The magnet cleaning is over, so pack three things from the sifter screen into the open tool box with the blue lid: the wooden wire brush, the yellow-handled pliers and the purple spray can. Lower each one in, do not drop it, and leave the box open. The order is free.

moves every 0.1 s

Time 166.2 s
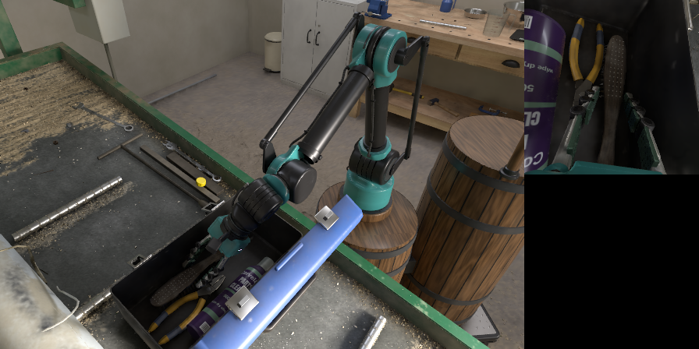C540 R460685382439578485439466572047

R504475499
R506464498
R507456499
R508450500
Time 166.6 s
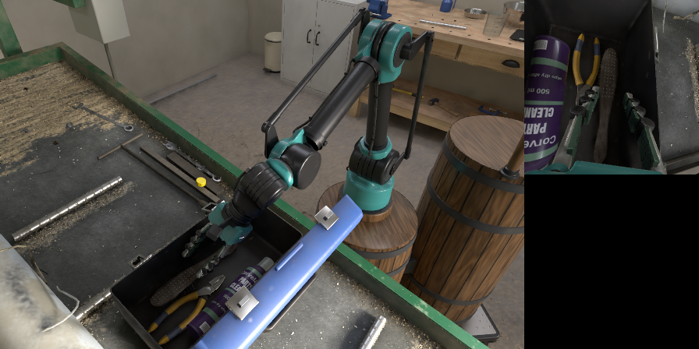C540 R462671381439578486439466572047

R510447503499500501504
R516449509
R522453516500500501509
R527459524
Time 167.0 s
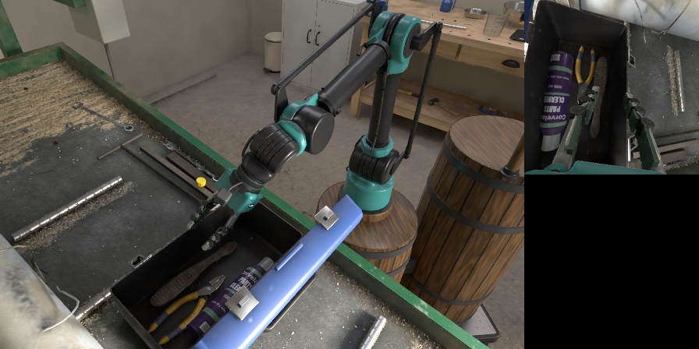C540 R468650385439578486439466572047

R530464529500500500515
R532469533
R533473535499500501506
R533475535
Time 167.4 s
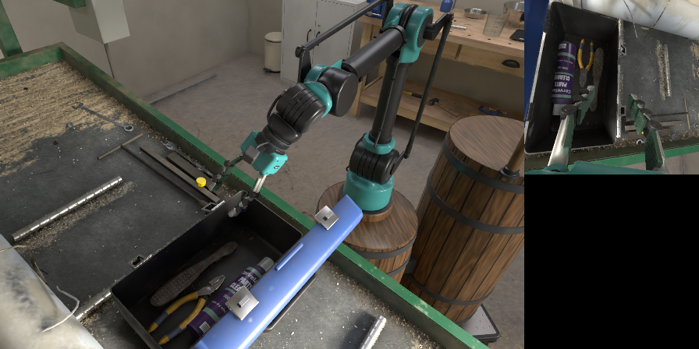C540 R480637396439578486439466572064

R531477532500500500503
R524483524
R516488516
R508493508
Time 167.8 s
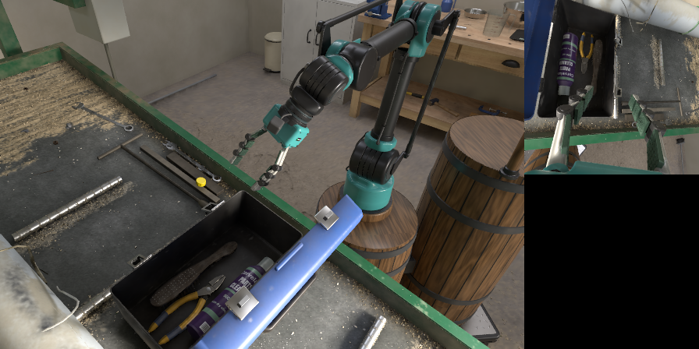C540 R492628409439578485439466572070

hold
hold
hold
hold
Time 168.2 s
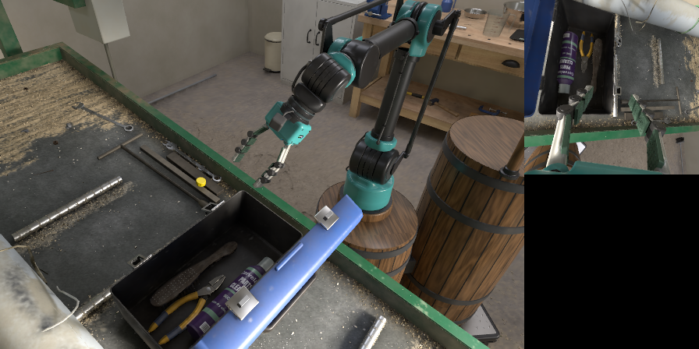C540 R492628410439578485439466572070

hold
hold
hold
hold
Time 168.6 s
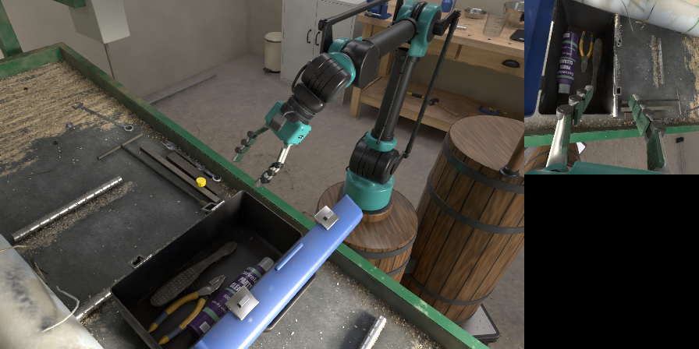C540 R492628410439578485439466572070

hold
hold
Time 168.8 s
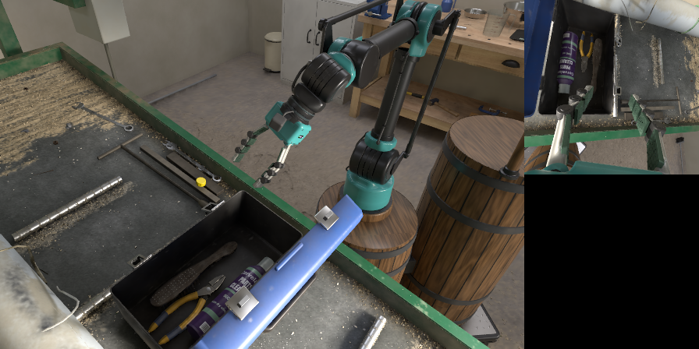C540 R492628410439578485439466572070

hold
hold
hold
hold
hold
hold
R501499500
done
